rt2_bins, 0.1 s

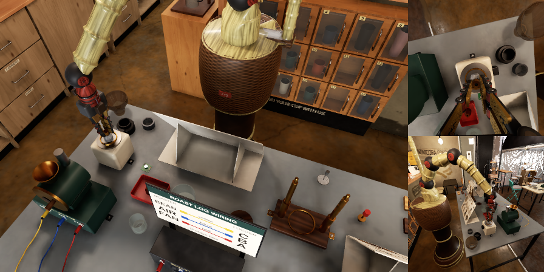R 595 -360 184, -1 1 -100, -98 18 1, 18. Camera 1122 297 1062, -57 -25 -78, -38 92 -2

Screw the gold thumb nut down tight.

0 128 128 128 128 128 98 236
